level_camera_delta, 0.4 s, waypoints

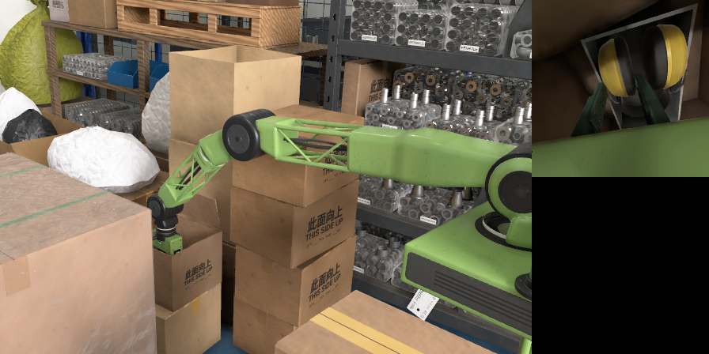R -296 944 1644, 0 100 0, -72 0 69, 46. Base. Camera 1258, 1 34 94, 100 -4 0

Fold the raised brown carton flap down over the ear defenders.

R500500500500500500521 B500500500
